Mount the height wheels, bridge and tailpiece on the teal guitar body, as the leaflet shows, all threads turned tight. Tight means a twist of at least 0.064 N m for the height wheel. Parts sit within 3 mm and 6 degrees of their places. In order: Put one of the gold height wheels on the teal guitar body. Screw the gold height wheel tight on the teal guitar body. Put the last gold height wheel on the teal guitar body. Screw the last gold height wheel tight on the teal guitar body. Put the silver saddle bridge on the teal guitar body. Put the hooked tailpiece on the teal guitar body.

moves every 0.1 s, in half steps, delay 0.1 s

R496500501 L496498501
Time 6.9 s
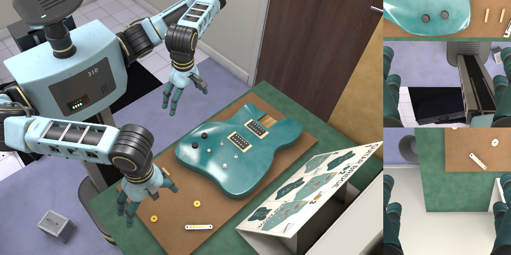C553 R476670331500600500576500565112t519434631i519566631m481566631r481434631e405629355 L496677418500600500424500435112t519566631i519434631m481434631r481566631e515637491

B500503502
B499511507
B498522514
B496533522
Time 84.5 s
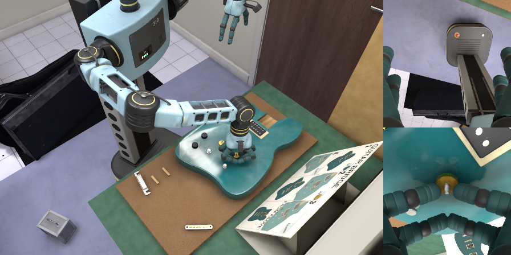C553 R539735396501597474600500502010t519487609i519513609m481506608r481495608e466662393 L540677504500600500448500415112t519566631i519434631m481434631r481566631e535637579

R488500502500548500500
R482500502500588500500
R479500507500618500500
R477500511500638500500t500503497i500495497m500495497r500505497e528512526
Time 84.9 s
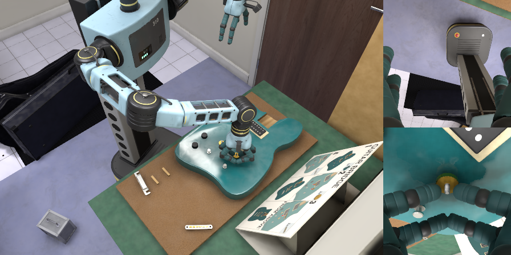C553 R538735396493597476596500472010t519487609i519513609m481506608r481495608e469663395 L540677504500600500448500415112t519566631i519434631m481434631r481566631e536637579

R478500517500648500500t500504497i500494497r500505496e526514525
R483500521500650500500i500493496m500494496r500506496e519514522
R485500524500652500500t500505496i500492496m500493495r500507495e514518514
R491500525500652502500t500506496i500491495m500492494r500508494e510516511
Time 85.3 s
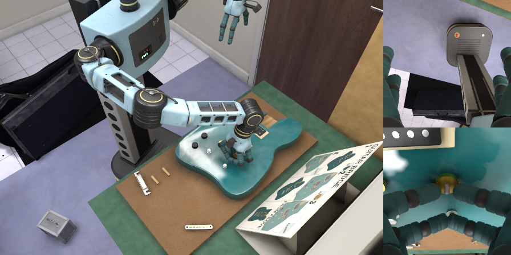C553 R534735399478597489544500410010t519487609i519513608m481506608r481495608e472665399 L540677504500600500448500415112t519566631i519434631m481434631r481566631e536637579

R498500527500652502500
R504500526500652502500t500506495
R507500523500650500500i500491494
R513500520500650500500
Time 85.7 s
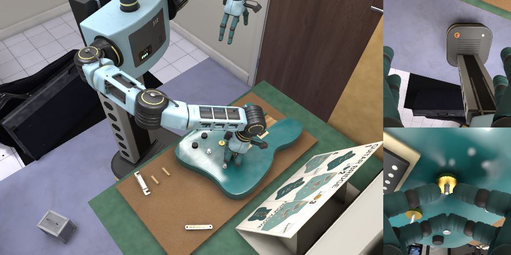C553 R534735404477597510460500408010t519487609i519513609m481506608r481495608e471667398 L540677504500600500448500415112t519566631i519434631m481434631r481566631e536637579

R516500516502652500500
R520500511502652502500
R523500507502652502500
R522500501502652500500e463486469 Le501500496
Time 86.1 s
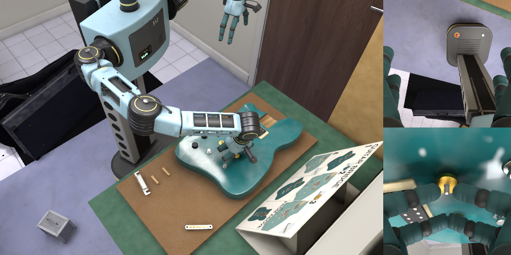C553 R538735407492597524405500470010t519487608i519513608m481506608r481495608e466668392 L540677504500600500448500415112t519566631i519434631m481434631r481566631e536637579

R524500497502652500500
R521500491502652500500
R518500485502652500500
R516500482500652500500
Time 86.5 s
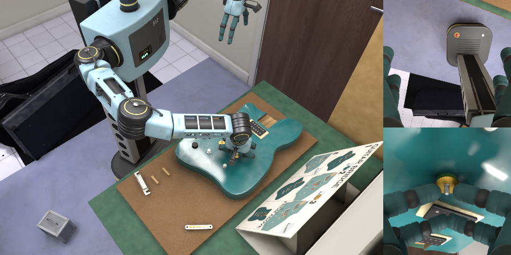C553 R542735406513597522415500553010t519487608i519513608m481506608r481495608e460664388 L540677504500600500448500415112t519566631i519434631m481434631r481566631e536637579

R511500478500652500500
R507500475500652500500
R500500474502652500500
R494500475500652500500e517464518
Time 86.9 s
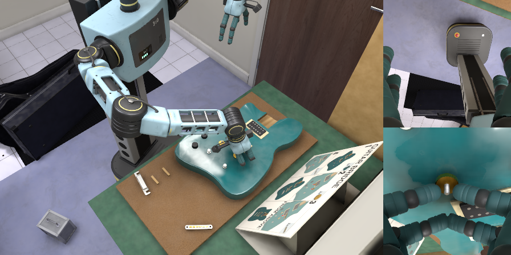C553 R545735402525597504484500599010t519487608i519513608m481506608r481495608e459659388 L540677504500600500448500415112t519566631i519434631m481434631r481566631e536637579

R490500475500648500500e526466525
R487500480500632500500
R486500484500608498500
R488500489498570498500
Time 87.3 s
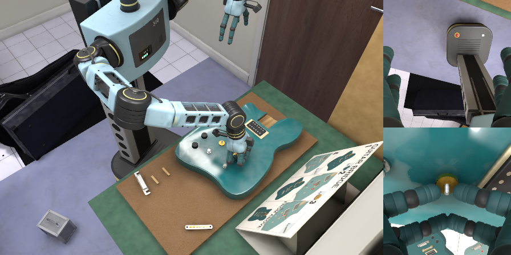C553 R544735398520597486560499580010t519487608i519513608m481506608r481495608e463654391 L540677504500600500448500415112t519566631i519434631m481434631r481566631e536637579

hold
hold
R496500499500504500500
hold
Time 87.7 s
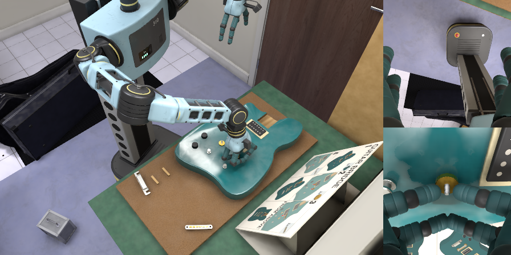C553 R543735397517597481577499564010t519487608i519513608m481506608r481495608e464654392 L540677504500600500448500415112t519566631i519434631m481434631r481566631e536637579

hold
hold
R496498501500496500500t500503498i500495497m500496497r500504497
R497496505500486500500t500499500i500500499m500499500r500499500
R501496510500446500500t500498500i500502500m500502500r500498500
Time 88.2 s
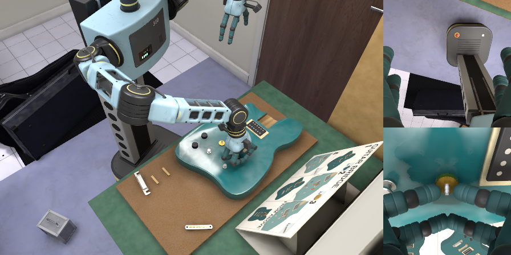C553 R543735397517597481576499565010t519487608i519513608m481506608r481495608e464654392 L540677504500600500448500415112t519566631i519434631m481434631r481566631e536637579

R504496516500404500500t500495500i500505500m500504500r500496500
R505496520500372500500t500497500
R505498520500358498500t500499500i500501500m500508500r500492500
R501500522500352498500
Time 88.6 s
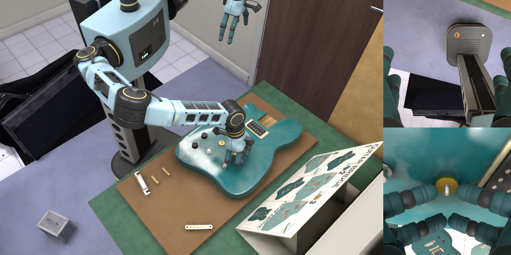C553 R544735400524597492534500594018t519483608i519517608m481510609r481491609e460656389 L540677504500600500448500415112t519566631i519434631m481434631r481566631e536637579

R497500523500350498500t500501501i500499501
R493498521500350498500t500500501r500497500
R489498520500352498500
R482498517502352498500m500501500
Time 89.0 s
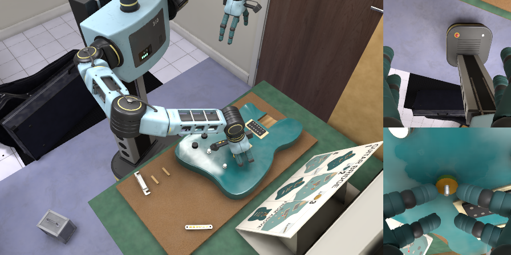C553 R544735404522597512453500588016t519484609i519516609m481516609r481485609e458662387 L540677504500600500448500415112t519566631i519434631m481434631r481566631e536637579

R480500515502352498500
R477500511502350498500
R475500508500350498500
R474498504500350498500
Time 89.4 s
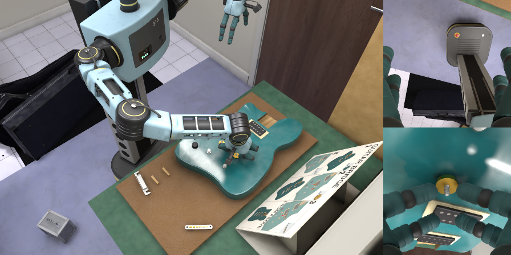C553 R540735406506597525403500524016t519484609i519516609m481516609r481484609e462667390 L540677504500600500448500415112t519566631i519434631m481434631r481566631e536637579

R473500498500352500500e546504540
R477498493500352500500
R480498489500352500500
R482498484500350498500
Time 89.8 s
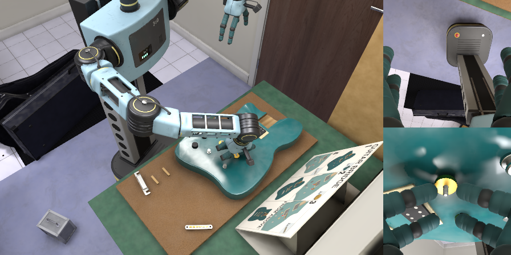C553 R536735406486597522417500443016t519484609i519516609m481516609r481484609e469667396 L540677504500600500448500415112t519566631i519434631m481434631r481566631e536637579

R485498480500352498500
R489498477500352500500
R495498477498352500500
R499498478498350500500
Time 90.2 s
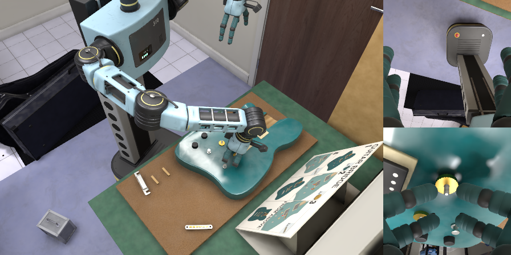C553 R534735402475597504487501401016t519484609i519516609m481516609r481484609e472667399 L540677504500600500448500415112t519566631i519434631m481434631r481566631e536637579

R505500479500350500500
R509500481500352500500
R512498482500352500500
R516498486500352498500
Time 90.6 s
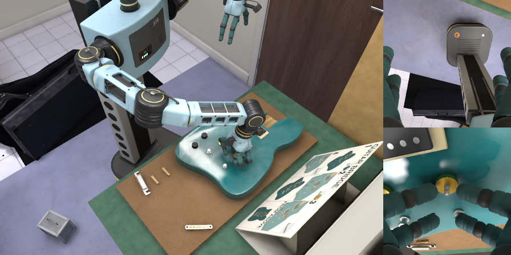C553 R536735398481597484566500425016t519484609i519516609m481516609r481484609e471665398 L540677504500600500448500415112t519566631i519434631m481434631r481566631e536637579

R517498490500356498500e476482475
R518500496500372498500
R514500498498394500500
R508500501500430500500
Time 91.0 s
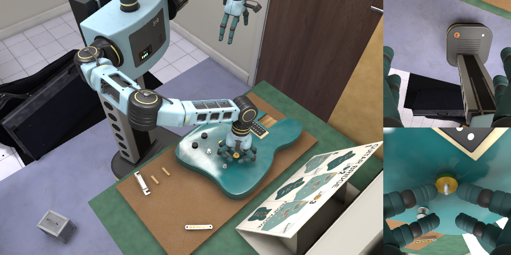C553 R539735396499597475600500493016t519484609i519516609m481516609r481484609e467662393 L540677504500600500448500415112t519566631i519434631m481434631r481566631e536637579

hold
hold
hold
hold
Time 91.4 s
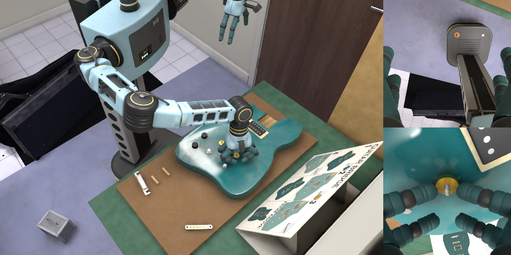C553 R540735396504597475599500516016t519484609i519516609m481516609r481484609e466662392 L540677504500600500448500415112t519566631i519434631m481434631r481566631e536637579

hold
R496500501500504500500t500505500i500495500m500495500r500505500
R496500501498508500500
R496500501498510500500t500505500i500495500
R496500499498514500500t500501500i500499499m500495500r500505500
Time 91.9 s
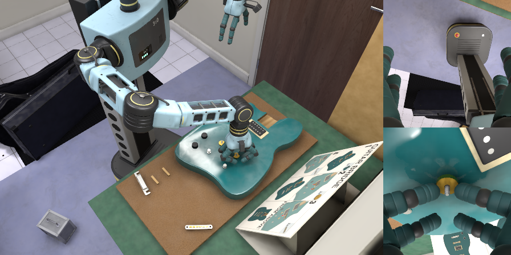C553 R540735396504597475599500514011t519487609i519514610m481513609r481488609e466662393 L540677504500600500448500415112t519566631i519434631m481434631r481566631e536637579

R492502499500534500500t500500499m500495500r500505500
R488502500500560500500m500495500
R484500502500596500500i500499499m500495500r500505500
R479500507500624500500t500501499i500498499m500499499r500501499
